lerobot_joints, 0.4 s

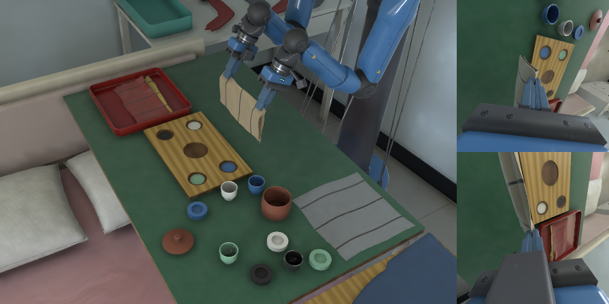R joints -27 10 121 -12 -106 -71, 509 -49 178, 47 1 -88, 88 3 47, 2. L joints -12 5 128 -6 -106 -79, 503 148 178, 47 1 -88, 88 3 47, 3. Torso joints 637. Base. Camera 1189 1168 1097, -36 -64 -67, -88 48 2
{"right_j1.pos": -27.0, "right_j2.pos": 10.5, "right_j3.pos": 121.3, "right_j4.pos": -12.4, "right_j5.pos": -105.8, "right_j6.pos": -70.9, "right_grip.pos": 3, "left_j1.pos": -12.2, "left_j2.pos": 5.3, "left_j3.pos": 128.3, "left_j4.pos": -6.3, "left_j5.pos": -106.3, "left_j6.pos": -79.3, "left_grip.pos": 3, "t1.pos": 637.2, "forward.pos": 0.0, "left.pos": 0.0, "turn_left.pos": 0.0}

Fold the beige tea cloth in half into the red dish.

{"right_j1.pos": -27.1, "right_j2.pos": 10.5, "right_j3.pos": 121.3, "right_j4.pos": -12.5, "right_j5.pos": -105.8, "right_j6.pos": -70.8, "right_grip.pos": 0, "left_j1.pos": -12.1, "left_j2.pos": 5.3, "left_j3.pos": 128.4, "left_j4.pos": -6.3, "left_j5.pos": -106.3, "left_j6.pos": -79.4, "left_grip.pos": 4, "t1.pos": 637.2, "forward.pos": 3.4, "left.pos": -103.0, "turn_left.pos": -0.3}
